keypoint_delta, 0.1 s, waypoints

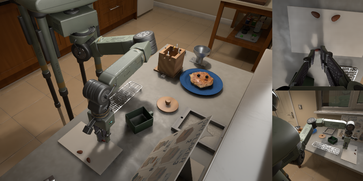R -121 682 471, 0 100 0, -85 0 53, 17. Base. Camera 711, 1 67 74, 100 -1 0

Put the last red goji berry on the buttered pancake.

R500473500496499502504499498 B500500500
